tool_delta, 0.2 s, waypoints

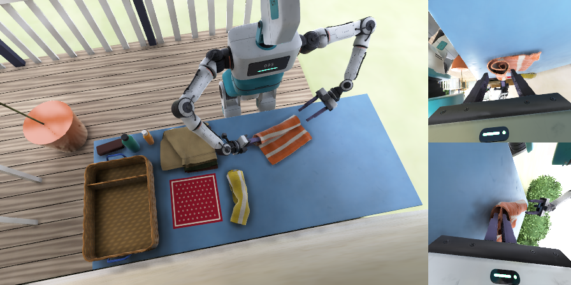R 214 1267 519, 77 50 40, 44 -87 23, 11. L 490 1231 663, -77 50 -40, 47 0 -89, 64. Base. Camera 1296, -3 93 37, 100 3 0

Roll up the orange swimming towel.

R500500500500500500498 L498499508500500500540 B500500500
